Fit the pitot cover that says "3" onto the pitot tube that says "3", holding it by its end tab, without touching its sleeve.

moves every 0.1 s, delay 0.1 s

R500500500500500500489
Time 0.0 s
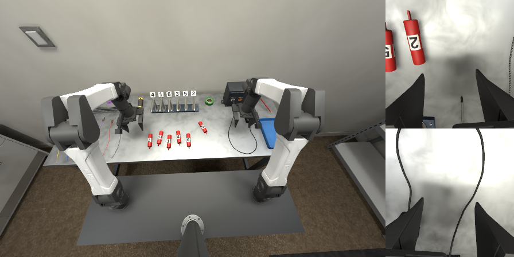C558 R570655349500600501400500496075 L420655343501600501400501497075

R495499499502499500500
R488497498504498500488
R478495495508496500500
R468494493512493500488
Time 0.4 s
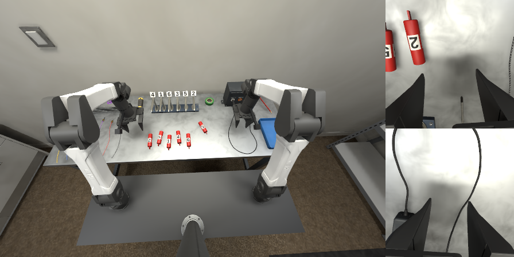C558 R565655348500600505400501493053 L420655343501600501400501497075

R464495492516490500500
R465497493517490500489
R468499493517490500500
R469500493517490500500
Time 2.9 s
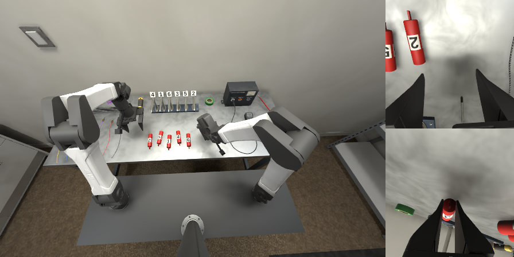C558 R519667346487572569413525457018 L420655343501600501400501497075

hold
hold
R499500502501500500482
hold
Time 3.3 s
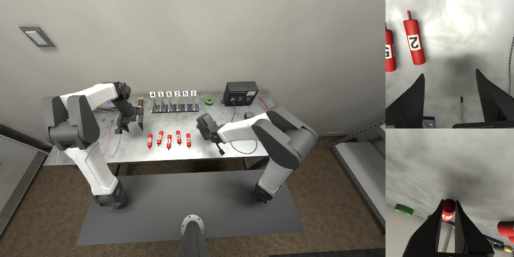C558 R519667346487572569413525457016 L420655343501600501400501497075

hold
hold
R499499501
R498491500
R496481499500501501500
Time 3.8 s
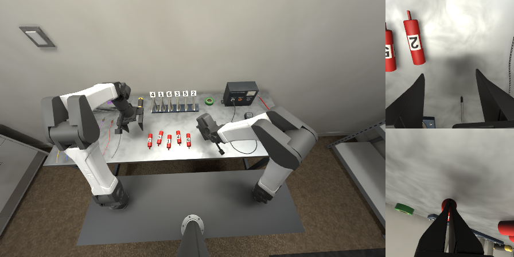C558 R519667346487572568413525457002 L420655343501600501400501497075

R487467497500504503500
R476458495501508506500
R466460491500512508500
R460468488499515509500
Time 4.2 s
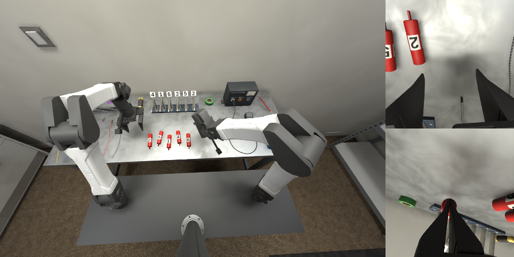C558 R511655343489572568408519465002 L420655343501600501400501497075

R455474486498516509500
R451479487498516510500
R448484488498516509500
R449488492498515508500
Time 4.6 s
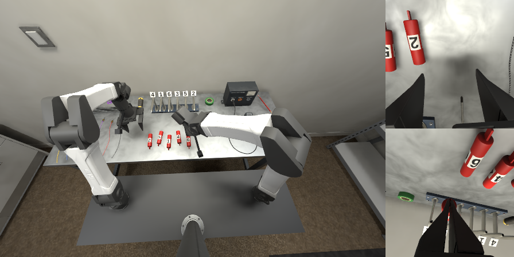C558 R492646338494574568401506485002 L420655343501600501400501497075

R454492499499511506500
R463496506500506503500
R477499512
R489500515
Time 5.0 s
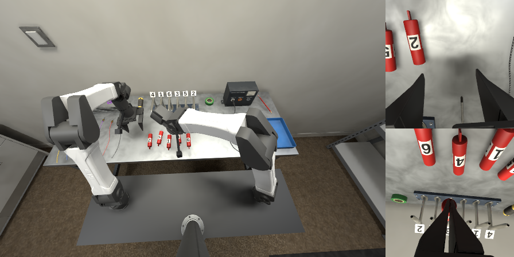C558 R478644340497574567400500495002 L420655343501600501400501497075

R495500511500500500500
R497500509
R499500506
hold
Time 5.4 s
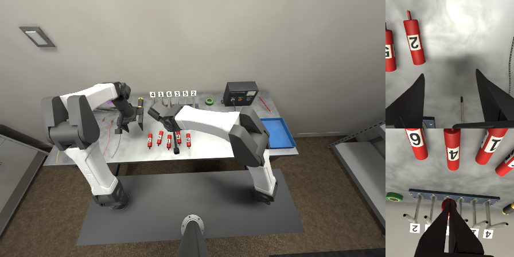C558 R476644343497574567400500495002 L420655343501600501400501497075

hold
hold
R500500504500500500500
R499499508500499501500
R499498510
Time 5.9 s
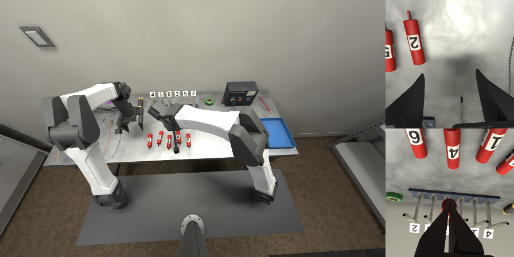C558 R476644345496574567400499495002 L420655343501600501400501497075

R499499511501499501500
R498499510
R498499510
R498500509
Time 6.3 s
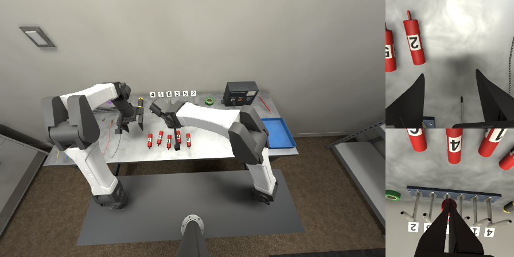C558 R476643348495574567400499494002 L420655343501600501400501497075

R499500509
R499500509
R499499509500500500500
R499499508
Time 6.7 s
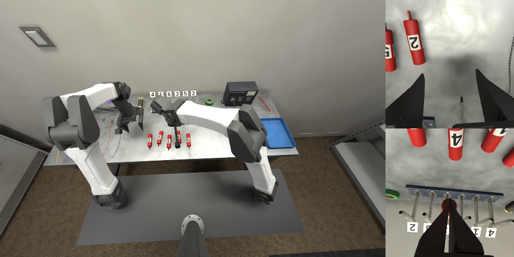C558 R476643351495574567400499494002 L420655343501600501400501497075

R499500507
hold
hold
hold
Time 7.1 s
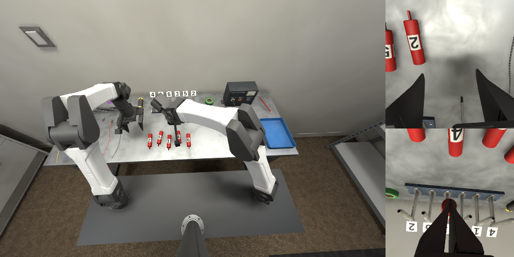C558 R476643352495574567400499494002 L420655343501600501400501497075

R500500507
R501500513501501500500
R501499520
R501498524502501500500
R502497528502502500500
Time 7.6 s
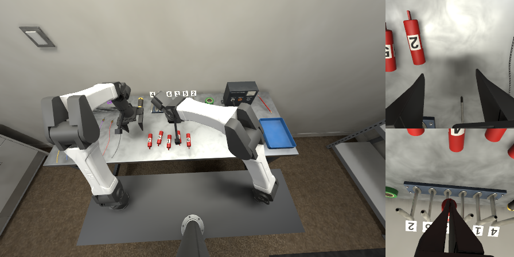C558 R476643356495574567400499494002 L420655343501600501400501497075

R503495531503503501500
R504492539506505503500
R506489547509507505500
R508485549511508506500
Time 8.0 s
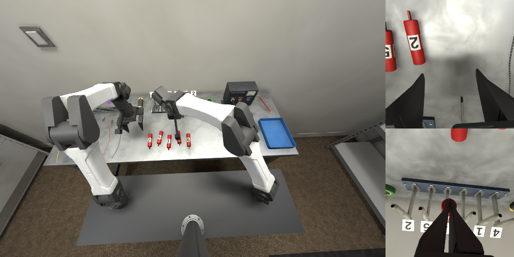C558 R477643362496574567400501494002 L420655343501600501400501497075

R510483545511509506500
R508486530509507504500
R505490519507504503500
R502493511505503502500
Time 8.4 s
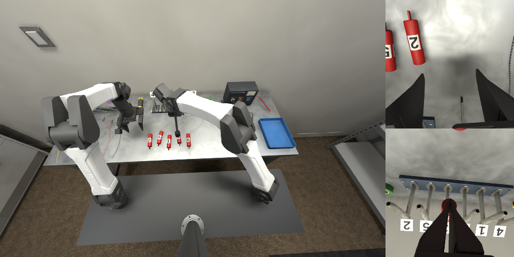C558 R477643364496574567400499494002 L420655343501600501400501497075

R500496505503502501500
R499497501503501501500
R499498499502500500500
hold
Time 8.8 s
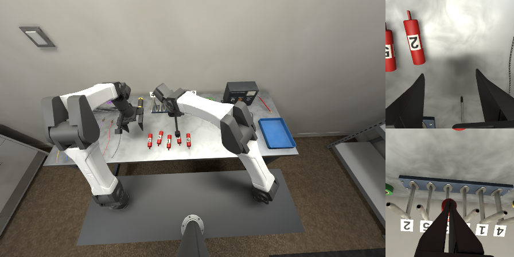C558 R476643363494574567400498494002 L420655343501600501400501497075

R501498500
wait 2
R502499501501501499514
hold
R500498499
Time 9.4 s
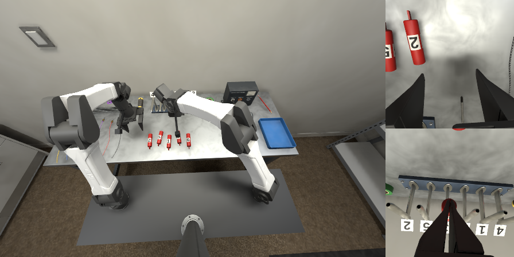C558 R476643364495574567400498494016 L420655343501600501400501497075

hold
R501498497501500500524
R500497491
R501495480
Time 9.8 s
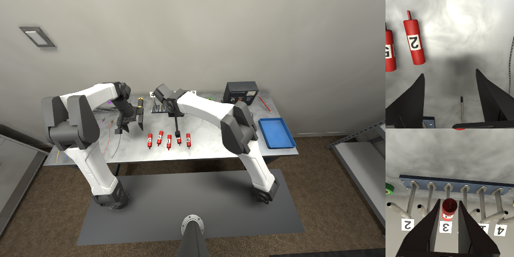C558 R476643363495574568400498494040 L420655343501600501400501497075

R502490468500500500500
R503484462
R503478461
R502478467
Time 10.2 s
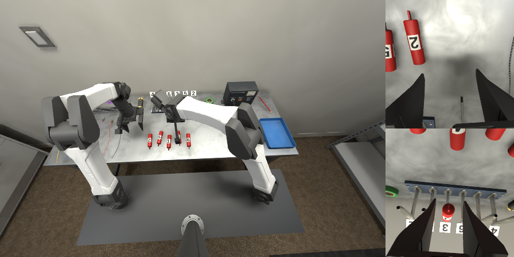C558 R476640350495574567400499493040 L420655343501600501400501497075

R502482477
R502489487
R502495493
hold
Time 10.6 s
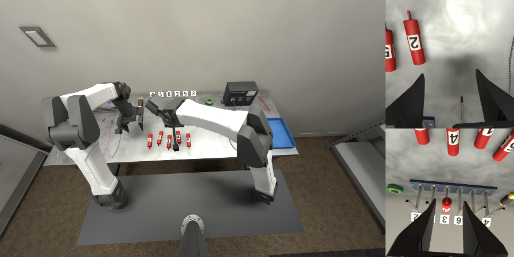C558 R476634342495574567400499494040 L420655343501600501400501497075

hold
hold
hold
hold
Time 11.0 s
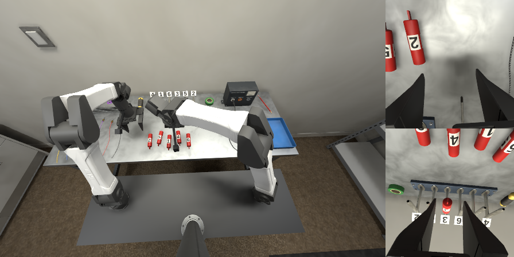C558 R476635342495574567400499494040 L420655343501600501400501497075

hold
hold
hold
hold
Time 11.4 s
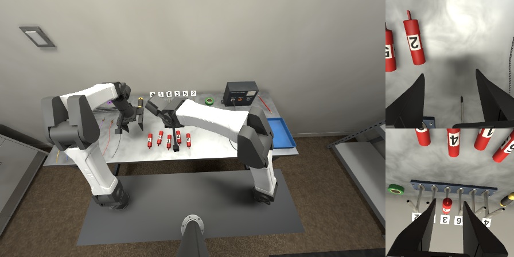C558 R476635342495574567400499494040 L420655343501600501400501497075

done
